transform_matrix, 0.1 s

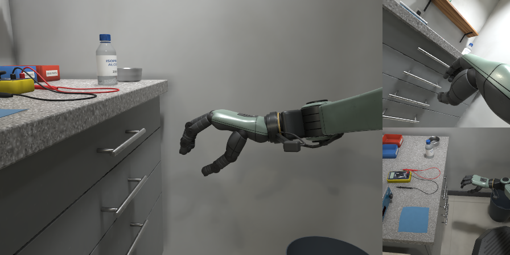R 482 39 105, 52 40 -75, 66 38 65, 46, tips 19 24 149, 27 89 150, 5 89 150, -16 90 145. Camera -42 448 316, 78 -59 -21, -60 -80 0
matrix: -0.550 0.657 0.516 0.482 0.832 0.379 0.405 0.039 0.070 0.652 -0.755 0.105; gripper: 0.046; thumb: 0.019 0.024 0.149; index: 0.027 0.089 0.150; middle: 0.005 0.089 0.150; ring: -0.016 0.090 0.145

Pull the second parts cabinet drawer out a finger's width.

matrix: -0.619 0.558 0.553 0.492 0.784 0.395 0.479 0.077 0.049 0.730 -0.682 0.088; thumb: 0.020 0.023 0.149
